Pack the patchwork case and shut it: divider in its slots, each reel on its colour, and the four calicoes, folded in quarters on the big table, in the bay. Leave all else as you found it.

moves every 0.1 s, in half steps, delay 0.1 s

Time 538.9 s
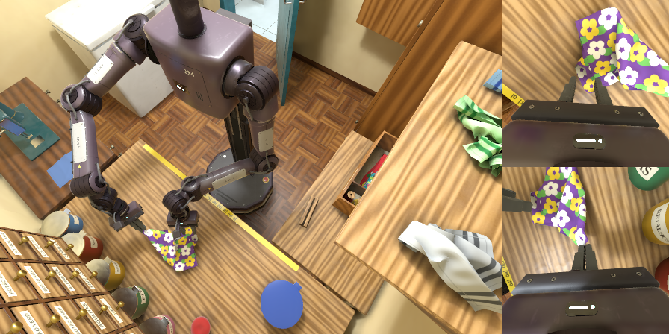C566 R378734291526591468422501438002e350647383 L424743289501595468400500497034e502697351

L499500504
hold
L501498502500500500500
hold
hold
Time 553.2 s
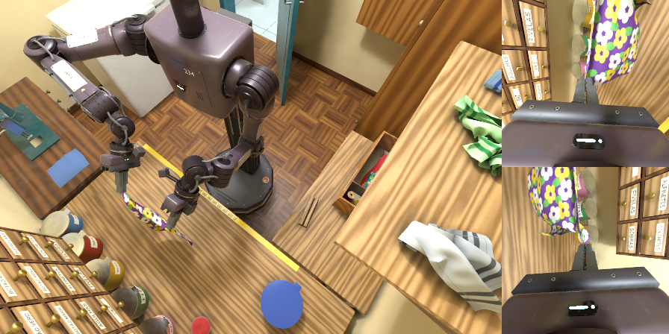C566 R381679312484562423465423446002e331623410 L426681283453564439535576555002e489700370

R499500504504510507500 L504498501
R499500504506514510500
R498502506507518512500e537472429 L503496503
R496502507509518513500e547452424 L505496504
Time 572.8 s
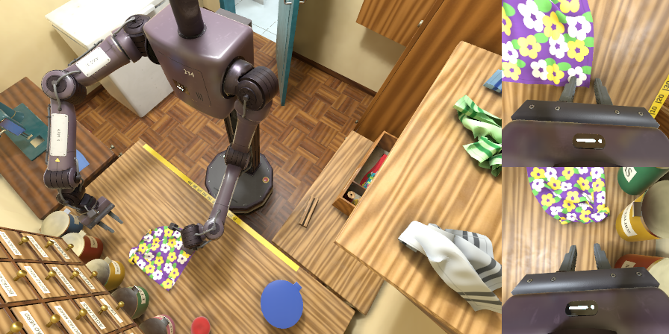C566 R353731293531588465446486417032e344634386 L430753282482598507552503586034e477696354

hold
L502498501
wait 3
L501500502
L501504502
L501506502
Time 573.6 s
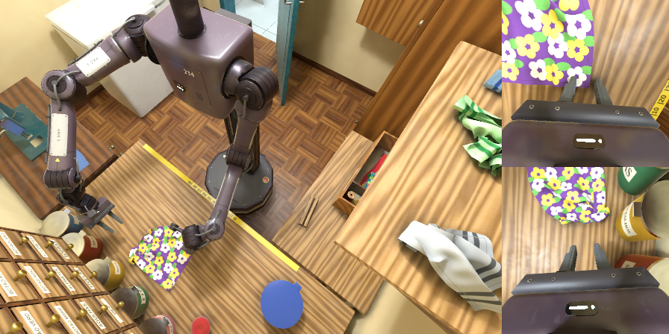C566 R353731293531588465446486417032e344634386 L430754282482598507552503586034e478696354

L501504502
L499504502
L501506502
hold
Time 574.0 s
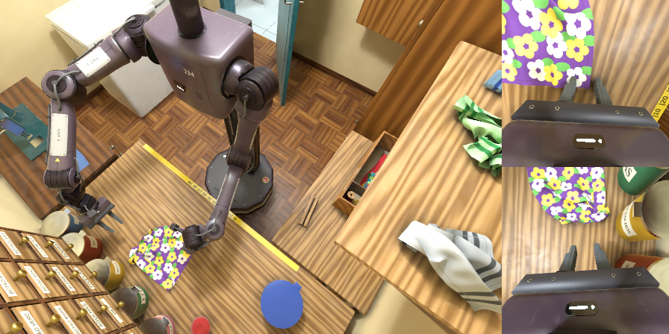C566 R353731293531588465446486417032e344634386 L430755282483598506552504586034e479696353

hold
L500504500502500501491
L499504498
L497504497499500502483
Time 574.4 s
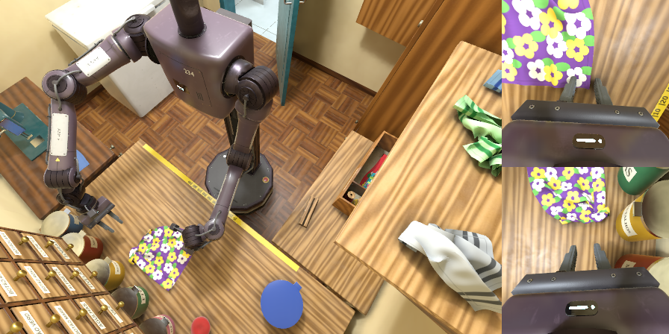C566 R353731293531588465446486417032e344634386 L430755282483598507551503586034e479696353

L499504498
L499504498500502500475
L499504496
L499506498500500500495
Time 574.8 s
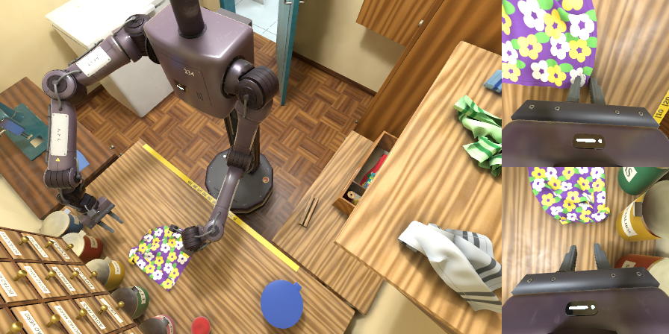C566 R353731293531588465446486417032e344634386 L429755281482598506552504585011e479696352

L499506498
L501504498
hold
hold
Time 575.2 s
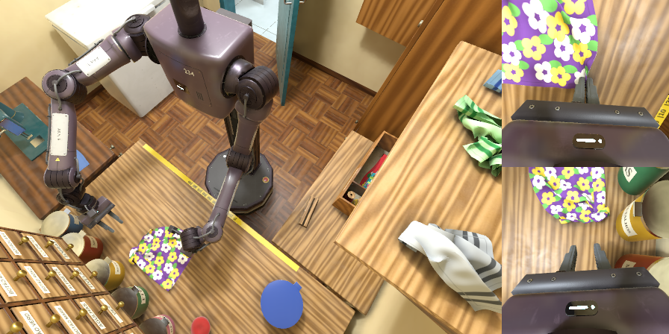C566 R353731293531588465446486417032e344634386 L428755280482598506552504585003e479695350

hold
hold
hold
R508498502500498500500 L505498504498498499500
R517498505502496501500 L507490504494496500500
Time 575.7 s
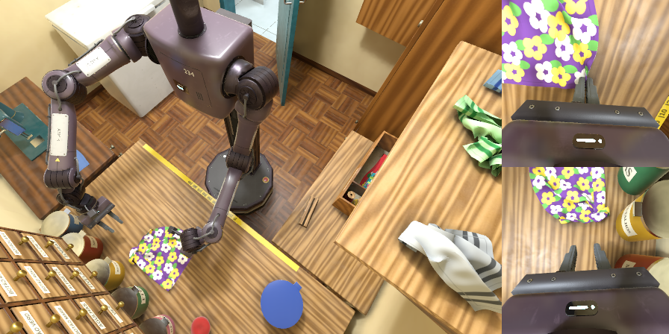C566 R353731293531588465446486417032e344634386 L428755280482598506552504585003e479695350

R526498510504494501500 L508480502489496501500
R530498511503490503500 L512472503485494502500
R534500512503490503500 L518470501483492501500
R538504513503490503500 L523470500483490501500
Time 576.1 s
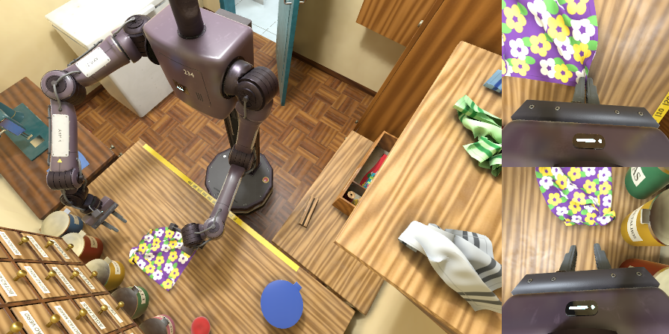C566 R357731294532589469450488414032e345633385 L430752280481598498549511587003e482697355

R538508511503490503500 L532472499483490501500
R543512510503490505500 L538476496485490502500
R545514511503490505500 L541480493489488503500
R543516510503490505500 L544480492489488503500
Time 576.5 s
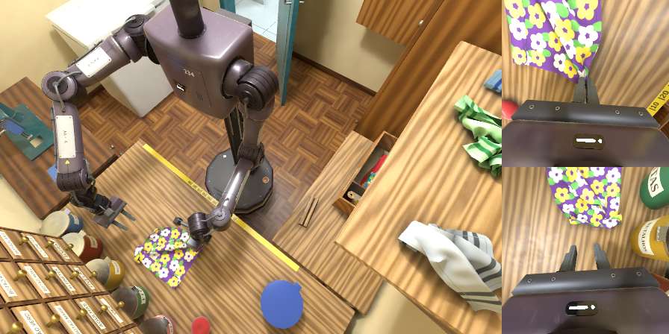C566 R366733296532591473458488410032e346633383 L436746279481597484542523588003e491700361

R539516509503490505500 L541482493487490503500
R537514508503490503500 L541482495487490503500
R533512509503492503500 L537484496489490501500
R529510508501494502500 L530488496491492502500
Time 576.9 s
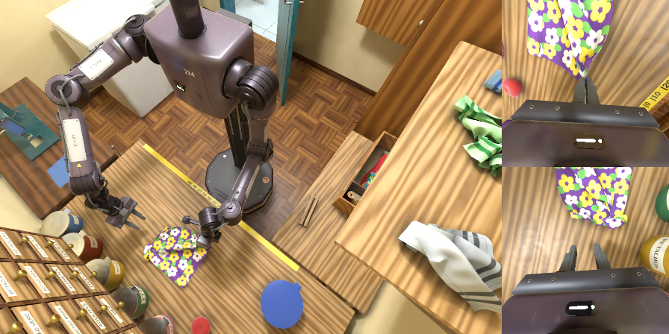C566 R374736298531592477464489407032e350634380 L444742277481595475535531589003e499700365

R521506506501494502500 L521492498494494500500
R513504504 L513492499496496501500
R505500504 L508494502
hold
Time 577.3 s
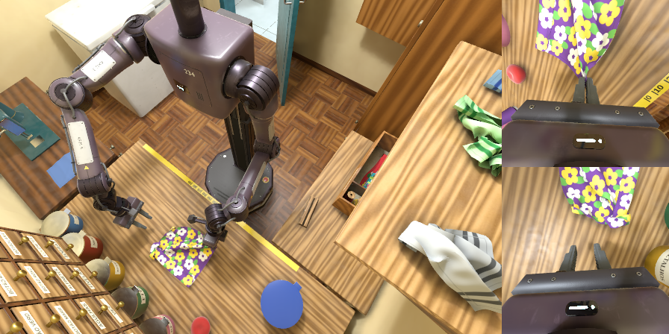C566 R380739299530593480469490405032e352634378 L450740276482593468529536589003e505700367

L499498502
hold
hold
hold
R510500503
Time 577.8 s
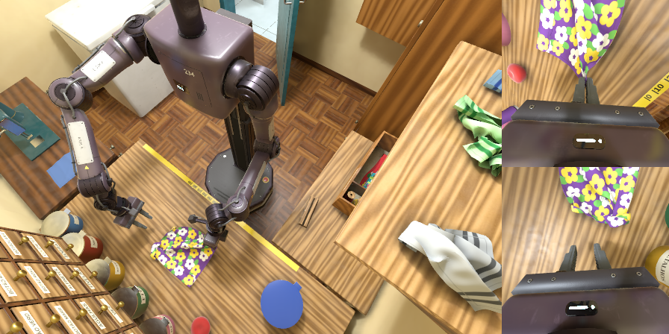C566 R380739299530593480469490405032e352634378 L451740276482593468529537588003e505700367

R521502506498502499500
R533506507499504498500
R541508510499506498500
R549508510499506498500e507506496
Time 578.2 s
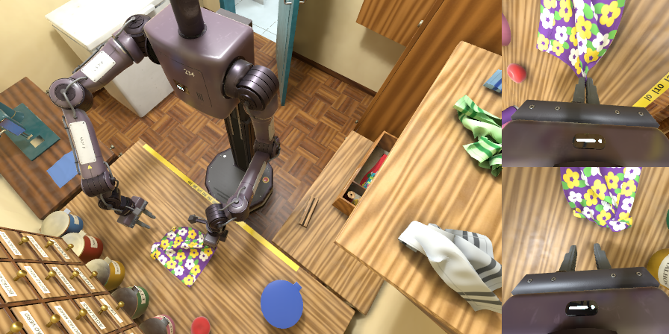C566 R383739299530593479468490406032e351635378 L451740276482593468529537588003e505700367

R554508509497506497500
R557508510497506495500
R555510511499508496500
R547508509499506498500
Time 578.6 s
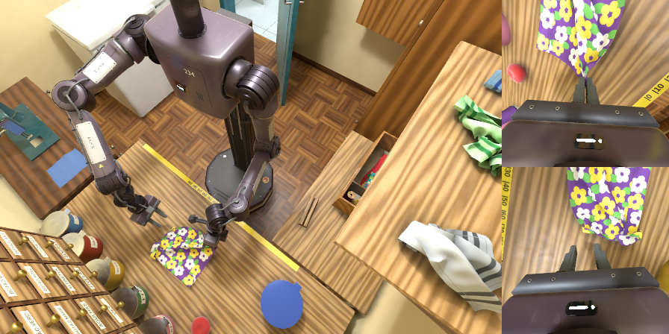C566 R396742301532592477463489408032e352638378 L451740276482593468529537588003e505700367

R541506510499504498500
R531502507499504498500
R520500504
R509500505
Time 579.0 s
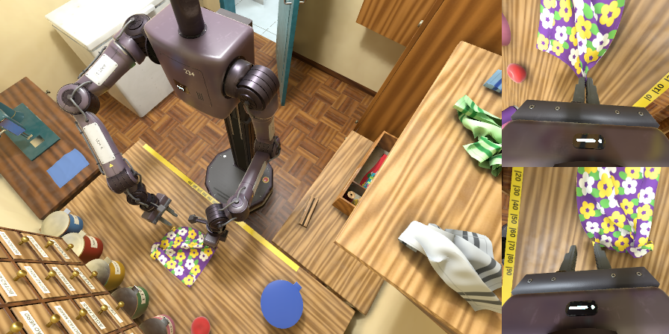C566 R405744302533591475459489409032e353640378 L451740276482593468529537588003e505700367

hold
hold
hold
hold
hold
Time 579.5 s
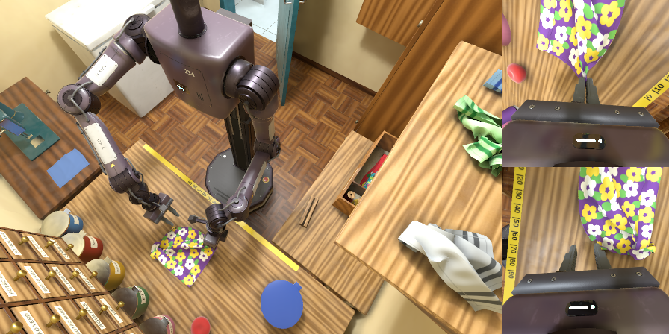C566 R406744302533591474459489410032e354641377 L451740276482593468529537588003e505700367

R498500501
hold
hold
hold
R496494505499502498500 L497488503496500501500
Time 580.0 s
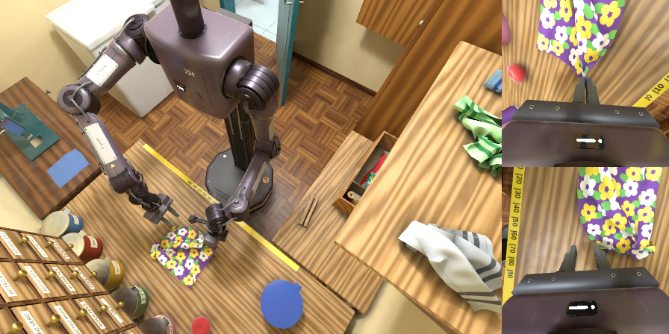C566 R406744302533591474459489410032e354641377 L451740276482593468529537588003e505700367

R492490508 L492476506493502502500
R487488511497502495500 L485462508491504504500
R482484512496502493500 L481448507486506506500
R478482512496502491500 L479440509484508506500
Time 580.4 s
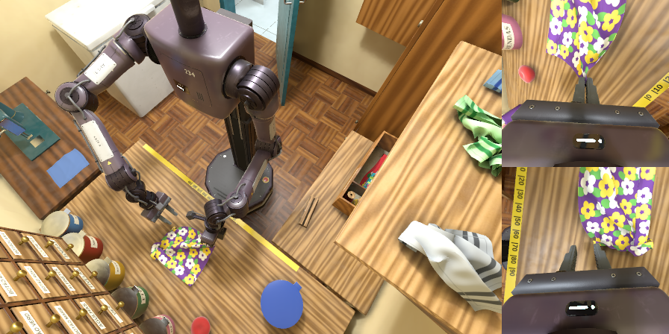C566 R404742303535590473457489410032e351640380 L449733277479590463530542585003e506700368

R478480512496502491500 L476434510482508505500
R478482512496502491500 L477432508481508507500
R478482512496502491503 L477432508483508508500
R478482512496504491500 L474432509483508508500
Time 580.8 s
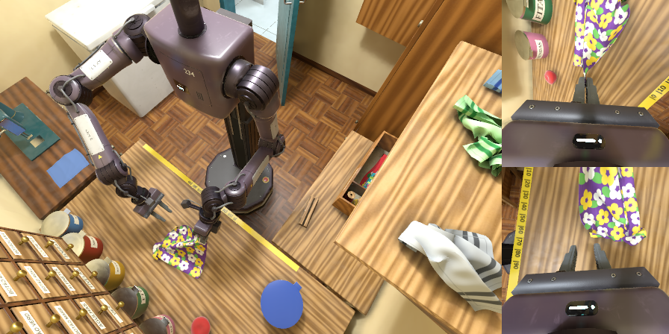C566 R399738306541586470455490411032e345640386 L444719278472583452533555577003e510699369

R480480511496504491506 L473432509483508508500
R480480511496502491500e484492520 L472434511486508506500
R481480509496502491504 L470434510488508507500e466506497
R481482507496502491500 L470436510488508507500e454506500
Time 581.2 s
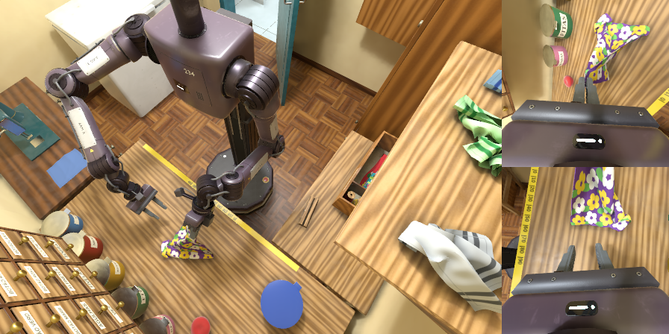C566 R394734308546582466452491413042e340638392 L437704280465576445534565568003e509699368

R483482508496502491504 L468436510488508507500e453504497
R484480506494502490500 L468434512490508506500e452504495
R484482506494502490504 L470434512488508505500e450500494
R484484506496502491500 L472434511488508507500e448498494
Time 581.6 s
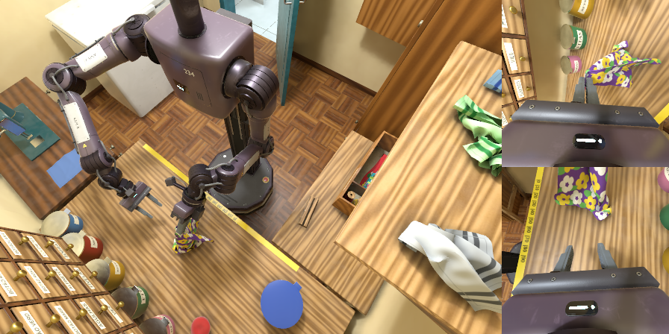C566 R390731309551578463450492414046e337638398 L431692282458570442534572561003e499701369

R486484504497502489500 L473434509488508507500e448496492
R489484503495502488500 L477434508488504507500
R489486501494504490500 L479432507487502509500
R492486500494502490500 L482430505489500509500
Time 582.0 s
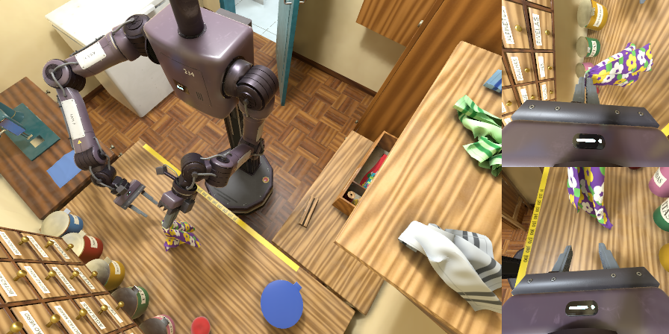C566 R386727309557572460448493415050e335638403 L424676284452561437533579551003e490700367

R492488500494502490500 L484430506489500509500
R494490500496502491500 L486438504490500507500
R494492500496502493500 L489450503490500506500
R496492501497502495500 L493462502493500504500
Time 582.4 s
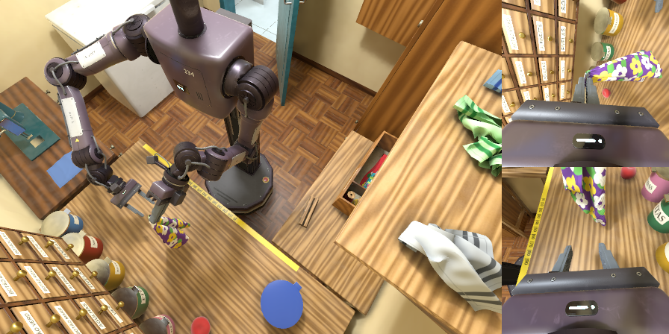C566 R384725309561566456446494416050e333640406 L420662285448553433528585544003e484699362

R500494500499500496500 L497474503495500503500
R502496501499500498500 L499486502
L502494501
hold
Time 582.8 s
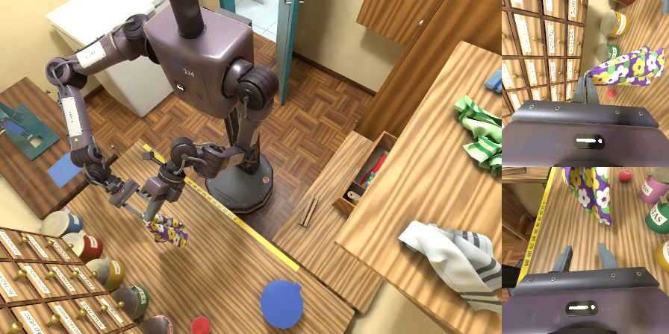C566 R384724309562564455445495417050e333641407 L419657285448550431527587542003e483698358

hold
hold
R504498501
R506498500 L506500500
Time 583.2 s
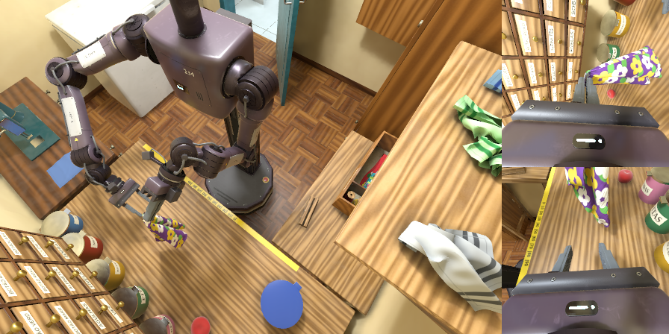C566 R384724309562564455445495417050e333641407 L418657285447550431527587542003e483698358

hold
hold
hold
hold
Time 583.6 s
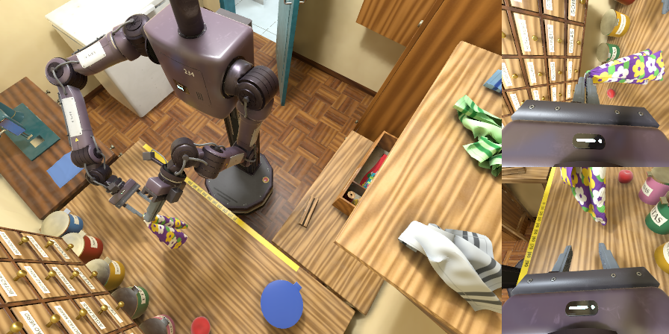C566 R384724309562564455445495417050e333641407 L419657284448550431527587542003e483698359

hold
hold
hold
hold
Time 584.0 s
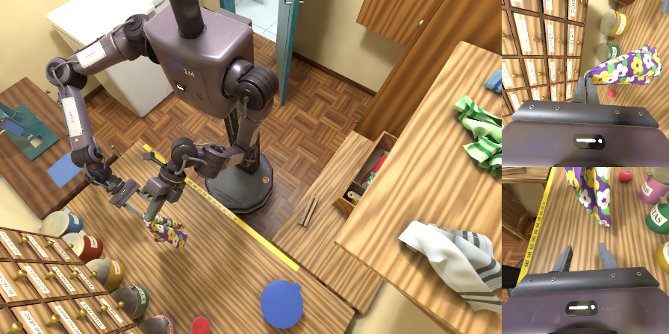C566 R384724309562564455445495417050e333641407 L419657284448550431527587542003e483698359

hold
hold
hold
hold
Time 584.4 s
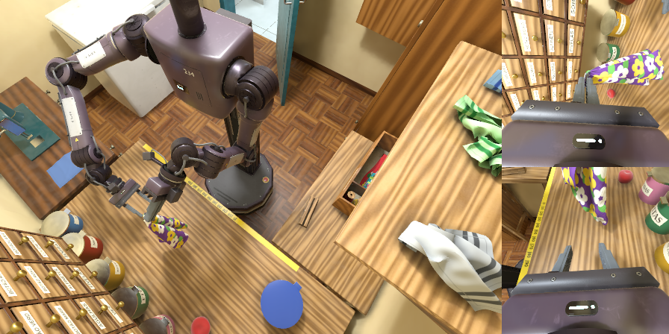C566 R384724309562564455445495417050e333641407 L419657284448550431527587542003e483698359

hold
hold
hold
hold
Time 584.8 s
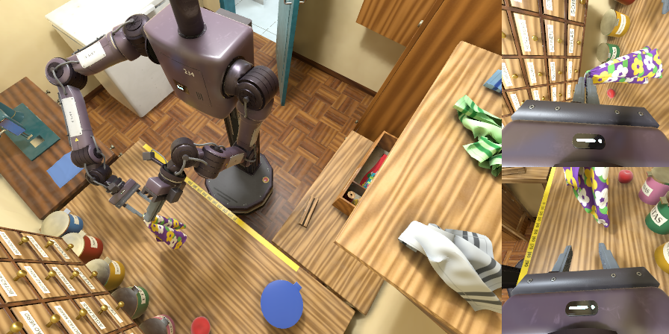C566 R384724309562564455445495417050e333641407 L419657284448550431527587542003e483698359

hold
hold
hold
hold
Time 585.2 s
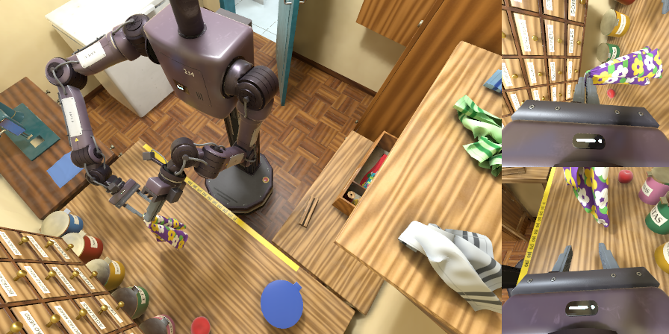C566 R384724309562564455445495417050e333641407 L419657284448550431527587542003e483698359

hold
hold
hold
hold
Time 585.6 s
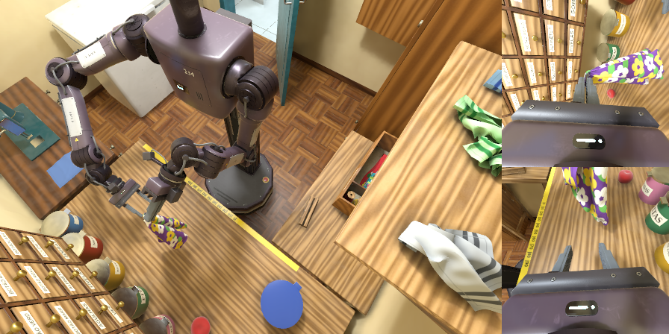C566 R384724309562564455445495417050e333641407 L419657284448550431527587542003e483698359

hold
hold
hold
hold
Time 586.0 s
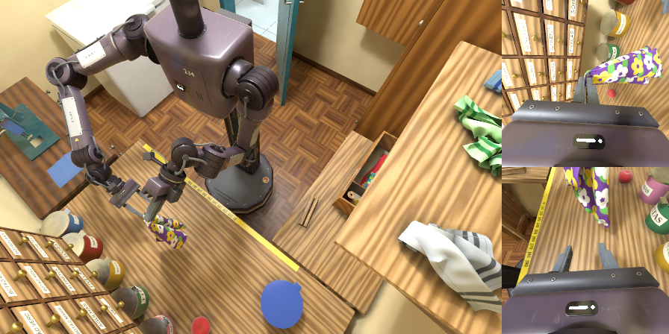C566 R384724309562564455445495417050e333641407 L419657284448550431527587542003e483698359

hold
hold
hold
hold
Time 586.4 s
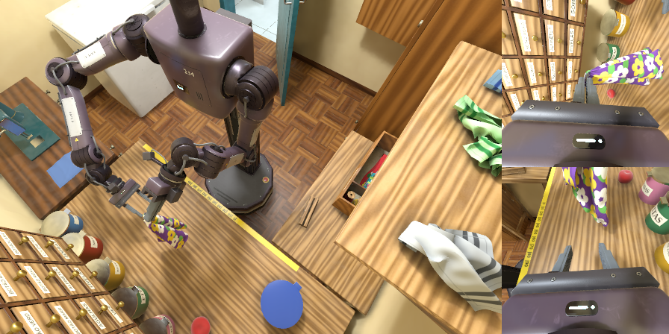C566 R384724309562564455445495417050e333641407 L419657284448550431527587542003e483698359

hold
hold
hold
hold
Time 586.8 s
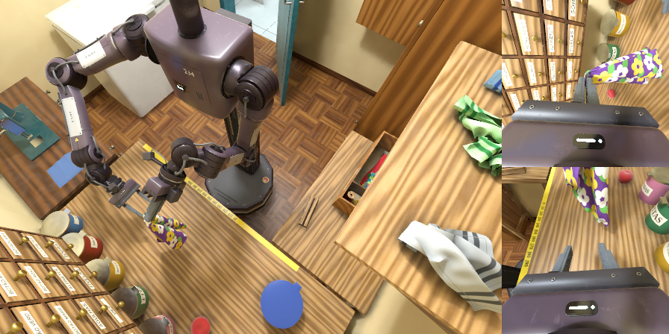C566 R384724309562564455445495417050e333641407 L419657284448550431527587542003e483698359

hold
hold
hold
hold
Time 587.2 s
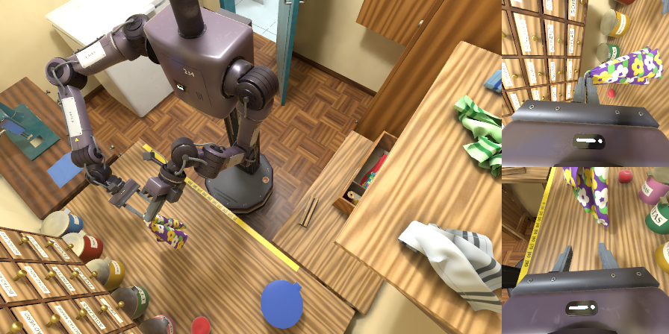C566 R384724309562564455445495417050e333641407 L419657284448550431527587542003e483698359

hold
hold
hold
hold
hold
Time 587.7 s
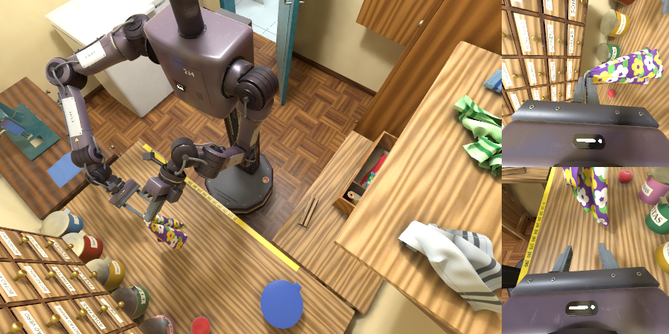C566 R384724309562564455445495417050e333641407 L419657284448550431527587542003e483698359

hold
R507490498499496498500
R512482493498492493496
R518474486497486489500
R526468482497482487493
